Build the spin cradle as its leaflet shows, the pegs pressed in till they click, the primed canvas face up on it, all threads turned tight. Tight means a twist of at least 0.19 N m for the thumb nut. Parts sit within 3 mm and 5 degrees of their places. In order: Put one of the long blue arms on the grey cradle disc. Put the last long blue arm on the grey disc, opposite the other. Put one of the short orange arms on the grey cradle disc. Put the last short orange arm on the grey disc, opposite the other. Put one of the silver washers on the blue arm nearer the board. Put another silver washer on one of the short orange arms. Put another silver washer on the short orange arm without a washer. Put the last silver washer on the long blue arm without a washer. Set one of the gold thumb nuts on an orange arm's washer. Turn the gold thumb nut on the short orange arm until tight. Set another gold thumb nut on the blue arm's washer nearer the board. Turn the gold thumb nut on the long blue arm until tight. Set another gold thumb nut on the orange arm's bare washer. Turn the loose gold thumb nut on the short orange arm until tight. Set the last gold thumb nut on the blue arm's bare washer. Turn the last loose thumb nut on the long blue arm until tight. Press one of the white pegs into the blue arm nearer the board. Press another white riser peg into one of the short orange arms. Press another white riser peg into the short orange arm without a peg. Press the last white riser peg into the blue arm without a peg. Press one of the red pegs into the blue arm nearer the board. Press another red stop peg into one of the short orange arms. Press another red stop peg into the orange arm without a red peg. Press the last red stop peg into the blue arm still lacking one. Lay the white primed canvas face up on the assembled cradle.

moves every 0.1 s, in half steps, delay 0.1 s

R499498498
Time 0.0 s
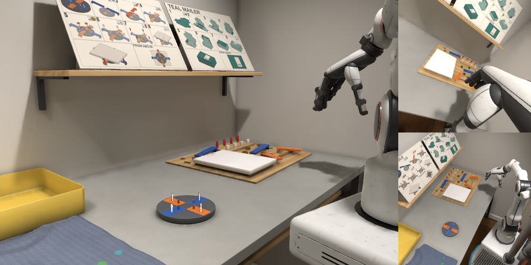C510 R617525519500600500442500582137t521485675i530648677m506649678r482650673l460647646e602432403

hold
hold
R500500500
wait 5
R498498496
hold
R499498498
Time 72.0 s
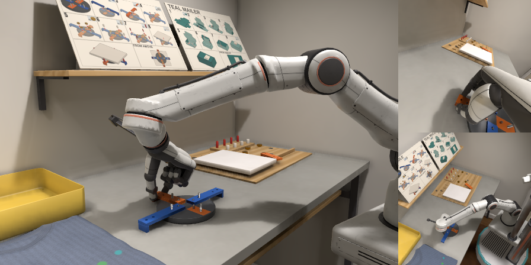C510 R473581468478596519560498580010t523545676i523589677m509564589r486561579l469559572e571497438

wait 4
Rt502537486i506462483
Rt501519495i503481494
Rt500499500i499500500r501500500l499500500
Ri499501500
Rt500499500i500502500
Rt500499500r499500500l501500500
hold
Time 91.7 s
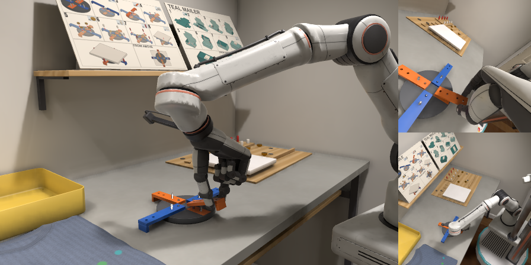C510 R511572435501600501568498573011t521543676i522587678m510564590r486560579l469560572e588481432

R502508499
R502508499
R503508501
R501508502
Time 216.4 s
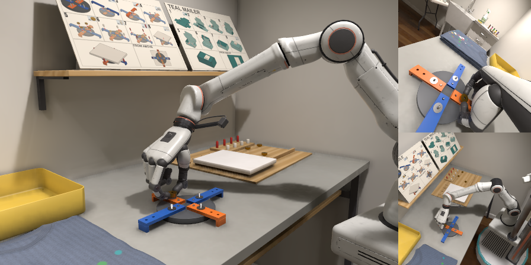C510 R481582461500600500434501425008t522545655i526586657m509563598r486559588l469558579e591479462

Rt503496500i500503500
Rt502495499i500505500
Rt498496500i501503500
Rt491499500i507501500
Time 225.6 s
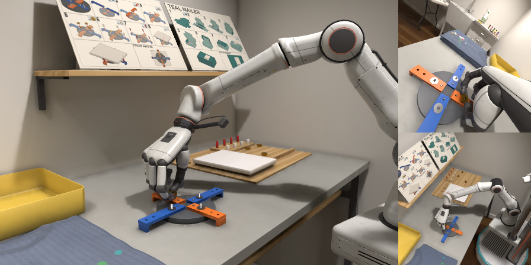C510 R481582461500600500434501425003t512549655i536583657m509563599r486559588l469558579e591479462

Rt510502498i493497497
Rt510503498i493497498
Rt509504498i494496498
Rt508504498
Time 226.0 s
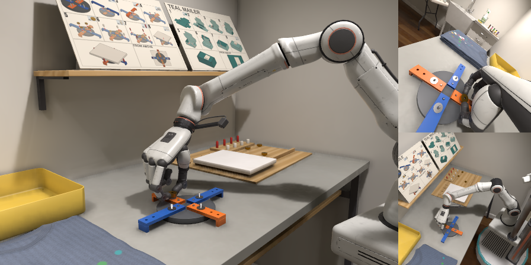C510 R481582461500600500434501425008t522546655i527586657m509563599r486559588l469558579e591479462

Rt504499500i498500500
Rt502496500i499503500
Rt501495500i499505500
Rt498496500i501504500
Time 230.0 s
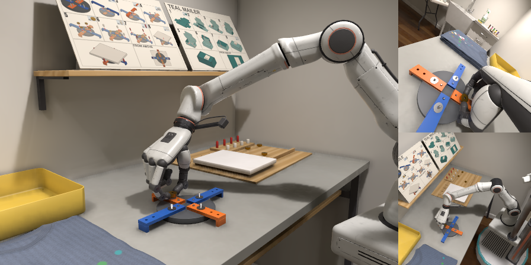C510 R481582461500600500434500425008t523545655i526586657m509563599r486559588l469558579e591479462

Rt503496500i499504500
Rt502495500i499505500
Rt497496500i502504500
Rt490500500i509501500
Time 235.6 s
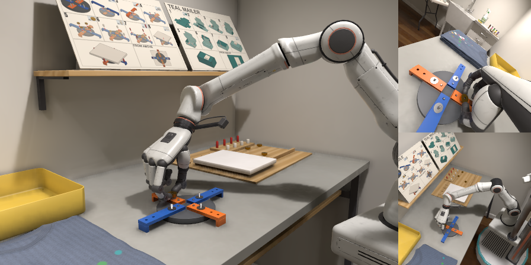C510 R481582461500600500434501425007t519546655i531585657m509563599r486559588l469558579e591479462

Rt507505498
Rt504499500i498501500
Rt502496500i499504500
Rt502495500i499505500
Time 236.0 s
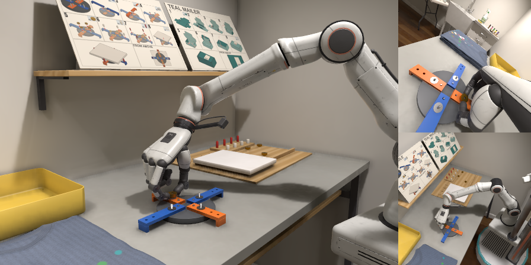C510 R481582461500600500434501425011t525543655i525588657m509563599r486559588l469558579e591479462

Rt498496500i501504500
Rt491499500i507501500
Rt486503500i513497500
Rt485506500i514494500
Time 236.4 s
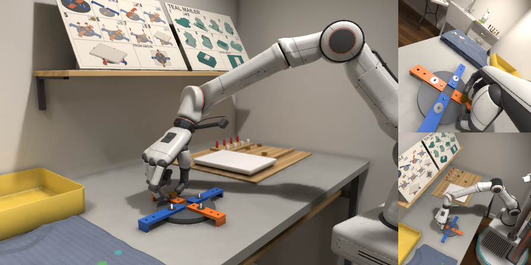C510 R481582461500600500434501425016t520540655i530591657m509563599r486559588l469558579e591479462

Rt491507499i509494499
Rt498507499i501493499
Rt504508499i497493498
Rt505507499i495493498
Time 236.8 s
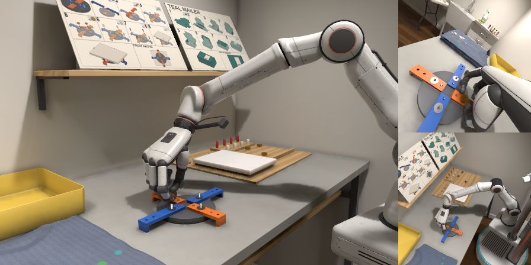C510 R481582461500600500434501425001t510550654i540582656m509563599r486559588l469558579e591479462

Rt505504500
Rt505502499i496497498
Rt506501499i495497498
Rt507501498i494498498
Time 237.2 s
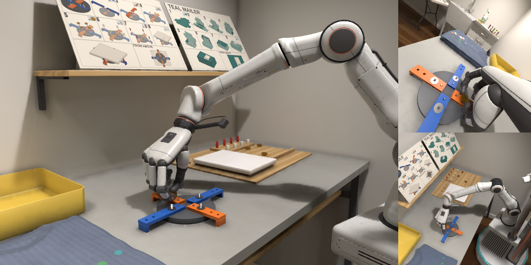C510 R481582461500600500434501425002t513549655i536582656m509563599r486559588l469558579e591479462

Rt509501498i494498498
Rt510502498i494497498
Rt509503498i494497498
Rt508504498
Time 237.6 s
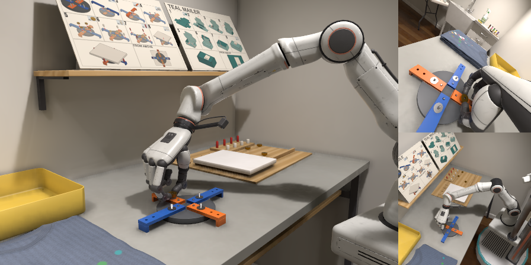C510 R481582461500600500434501425007t520546655i529585657m509563599r486559588l469558579e591479462

Rt507505498i498496498
Rt503498500i498503500
Rt502495500i499506500
Rt500495500
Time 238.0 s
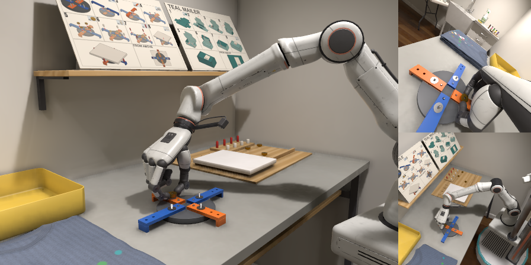C510 R481582461500600500434500425012t526543655i525589656m509563599r486559588l469558579e591479462

Rt495497500i505502500
Rt488501500i511498500
Rt484505500i514495500
Rt488507500i511494500
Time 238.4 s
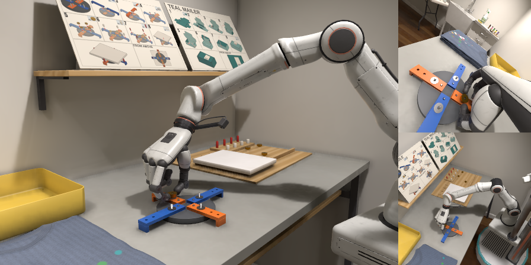C510 R481582461500600500434501425013t514542655i536589657m509563599r486559588l469558579e591479462

Rt495507500i504494500
Rt502507499i498493498
Rt505508499i496492498
Rt505505499i496495498
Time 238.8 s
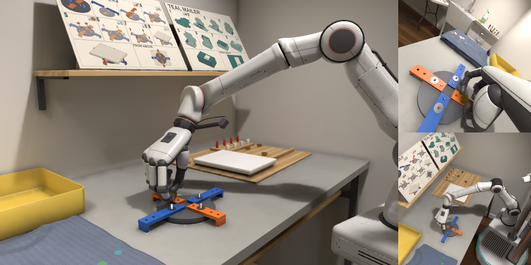C510 R481582461500600500434501425001t510550654i539582656m509563599r486559588l469558579e591479462

Rt504503499
Rt505502499i496497498
Rt507501499i495498498
Rt508501499i494498498
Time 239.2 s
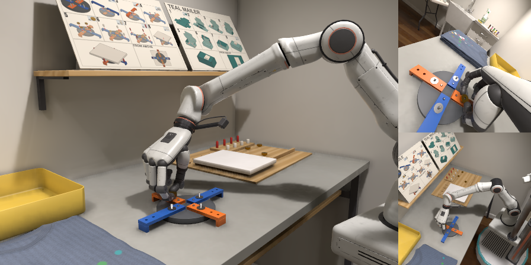C510 R481582461500600500434501425003t513549655i536582656m509563599r486559588l469558579e591479462

Rt509502498i494498498
Rt509503498i494497498
Rt509504498i494497498
Rt508504498
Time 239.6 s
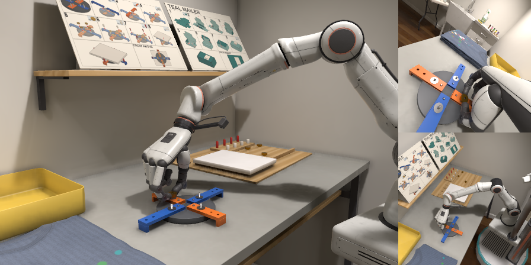C510 R481582461500600500434501425008t520545655i527585657m509563599r486559588l469558579e591479462

Rt505498500i498501500
Rt503496500i499504500
Rt501495500i499505500
Rt497497500i503504500
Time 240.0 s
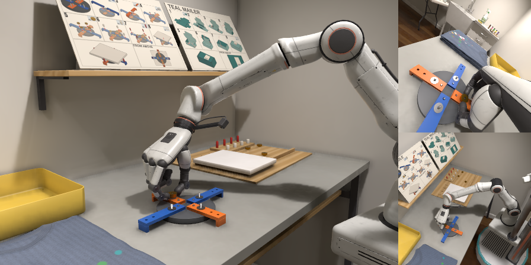C510 R481582461500600500434501425014t525542655i525589656m509563599r486559588l469558579e591479462

Rt490500500i509501500
Rt486504500i514496500
Rt486506500i512494500
Rt493506499i507494499
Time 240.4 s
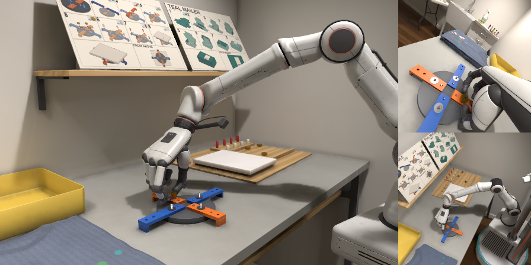C510 R481582461500600500434501425010t510544655i539587657m509563599r486559588l469558579e591479462

Rt500507499i500494499
Rt505508499i496493498
Rt505507499i495493498
Rt504503500
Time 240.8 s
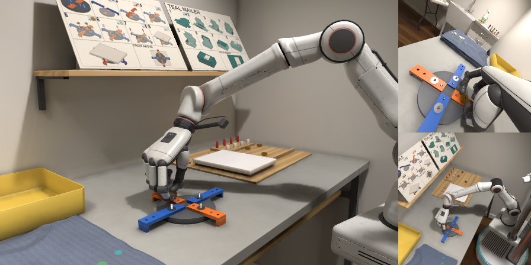C510 R481582461500600500434501425000t511551654i539581656m509563599r486559588l469558579e591479462

Ri497496499
Rt504502499
R503500501t505502499i497497498
Ri497497498
Rt505502499i496497498
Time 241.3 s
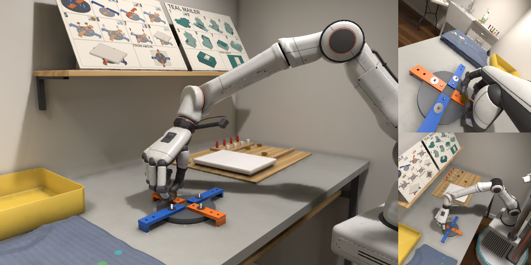C510 R481582461500600500434500425001t512550655i537582657m509563599r486559588l469558579e591479462

hold
Rt505502499i497497498
hold
Rt500497500i501502500
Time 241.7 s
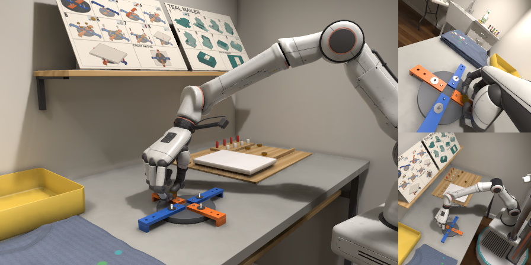C510 R481582461500600500434501425003t513549655i535583657m509563599r486559588l469558579e591479462

Rt498494500i503504500
Rt498495500i503504500
R502496499t497498500i503501500
Rt497501500i504499500
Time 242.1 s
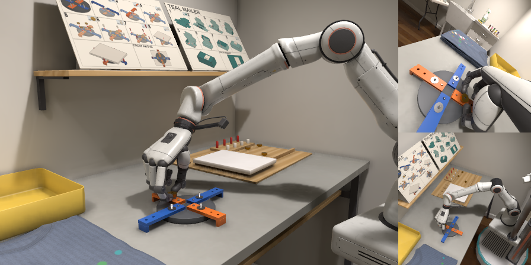C510 R481582461500600501434501425010t512544654i537587656m509563599r486559588l469558579e591479462

Rt496503500i504498500
Rt497503500i502497500
Rt500505500i499496500
Rt504506499i496494498
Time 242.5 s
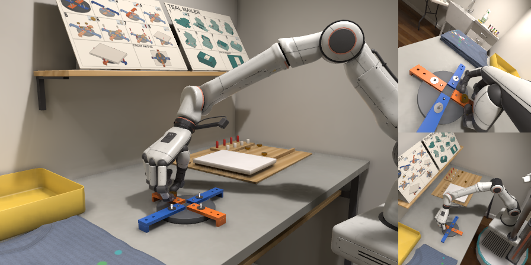C510 R481582461500600500434501425006t507547654i541584656m509563599r486559588l469558579e591479462

Rt506508499i495493498
Rt505504499
hold
Rt504503499i498496498
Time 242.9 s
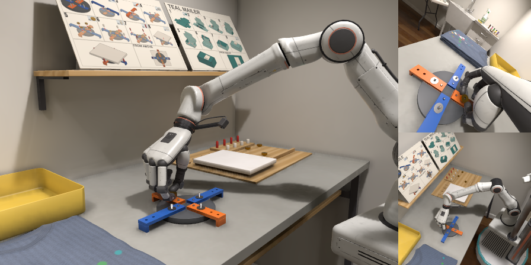C510 R481582461500600500434501425000t511551654i538581656m509563599r486559588l469558579e591479462

hold
hold
Rt504503499
Ri497497498
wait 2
Rt503503499i499496498
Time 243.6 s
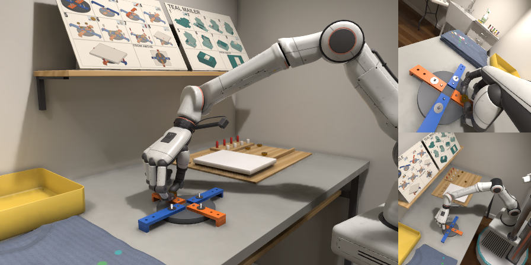C510 R481582461500600500434501425001t511550655i537582656m509563599r486559588l469558579e591479462

Rt500499499i501500499
Rt497496500i503503500
Rt498495500i503504500
Rt502494500i498505500
Rt508494500i492506500
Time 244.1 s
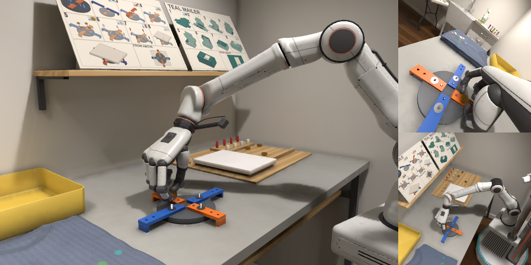C510 R481582461500600500434501425008t510545654i539586656m509563599r486559588l469558579e591479462

Rt512494500i488505500
Rt501500500i499500500
Rt500501500i500501500m500500502r500500501
Rt505500500i495502500m500499506r500498505l501498504
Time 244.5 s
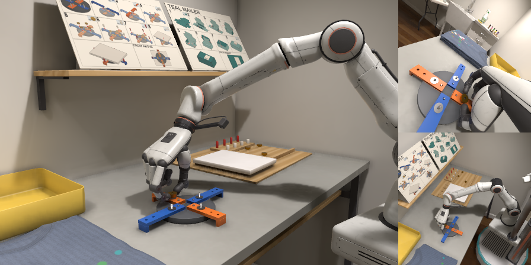C510 R481582461500600500434501425013t516542654i533590656m509563600r486559588l469558579e591479462

Ri493503500
Rr500499504l501498504
Ri498501500
R503496501t501500500i498500500
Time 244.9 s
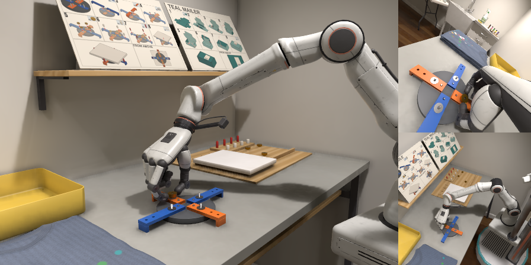C510 R481582461500600500434501425016t524541654i526593656m509562605r486557594l470555584e591479462

hold
R500498500
Rt500504500i500497500
Rt500505500i500495500
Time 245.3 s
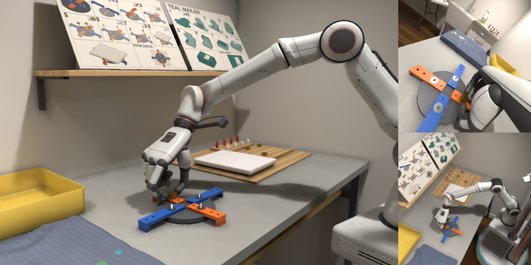C510 R481582461500600500434501425014t524542654i524592656m509562605r486557594l470555584e591479462

Ri501495500
Rt500498500i501495500
Ri501495500
Ri500495500
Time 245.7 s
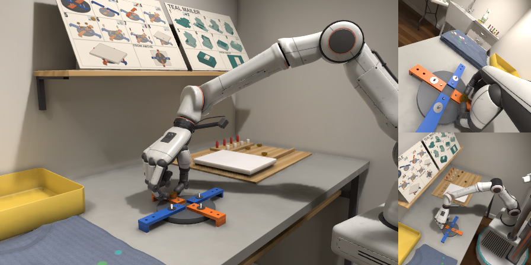C510 R481582461500600500434500425011t524542655i525586657m509562605r486557594l470555584e591479462

Rt501506498i501495497m500500499r500500499
Rt502516494i503487493m500500496r500500496l500501497
Rt503523490i504481488m500499495l501501496
Rt502523490i503480488m500500495r500500496
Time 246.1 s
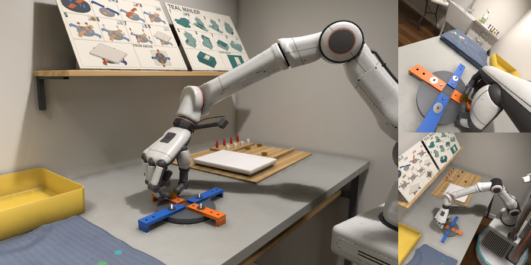C510 R481582461500600500434501425007t525545654i526584656m509562601r486557590l470556581e590479462

Rt502524489i503478487m500500495r500500496l501501496
Rt503525489i505476487m500500496r500500496
Rm500500496r500501496l500501497
Rm500500496r500501496l500501497
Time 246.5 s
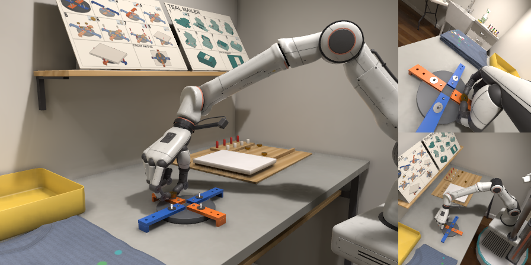C510 R481582461500600500434500425006t523546654i526584656m509562596r486557586l470557577e591479462

Rt504523489i504478488m500500496r500501496l500501497
R503496501498502501500t504519492i504482491m500500496r499501496l500501497
R503498501498512501500t504514494i503486493m500501496r499501496l500501497
R503500501500520500500t503512495i501488494m500501496l500501497
